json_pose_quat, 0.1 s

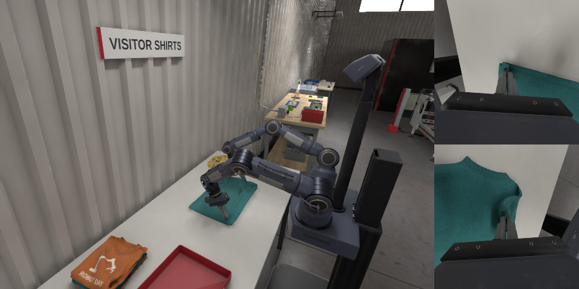R 530 -153 98, -48 -14 -87, -83 -25 50, 3. L 479 198 48, -50 0 -87, 87 0 -50, 2. Base. Camera 66 1127 889, 42 -82 -39, -88 -48 4
{"right": {"position": [0.530, -0.153, 0.098], "rotation": [0.205, 0.775, -0.577, -0.155], "gripper": 0.003}, "left": {"position": [0.479, 0.198, 0.048], "rotation": [0.184, -0.682, -0.684, 0.183], "gripper": 0.002}, "base": [0.000, 0.000, 0.000]}

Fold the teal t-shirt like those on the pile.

{"right": {"position": [0.527, -0.153, 0.098], "rotation": [0.209, 0.774, -0.578, -0.154]}, "left": {"position": [0.475, 0.198, 0.048], "gripper": 0.000}, "base": [0.002, 0.000, 0.000]}
